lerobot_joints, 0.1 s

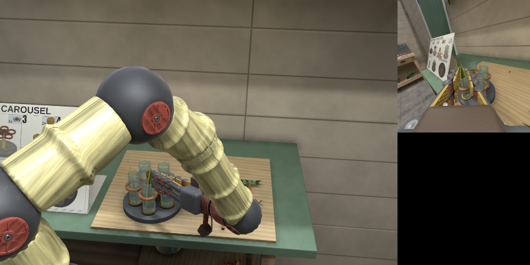R joints 66 -15 74 90 83 82 -140, 441 -249 1016, 88 43 -18, 41 -90 -16, 21. Torso joints 176. Camera -454 -66 1665, 83 -26 -49, -29 -96 1
{"j1.pos": 65.9, "j2.pos": -15.3, "j3.pos": 74.5, "j4.pos": 89.8, "j5.pos": 82.9, "j6.pos": 82.0, "j7.pos": -139.6, "grip.pos": 16, "t1.pos": 175.8}

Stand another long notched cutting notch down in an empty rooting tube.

{"j1.pos": 65.6, "j2.pos": -14.4, "j3.pos": 71.4, "j4.pos": 86.9, "j5.pos": 74.3, "j6.pos": 77.0, "j7.pos": -136.4, "grip.pos": 16, "t1.pos": 175.7}
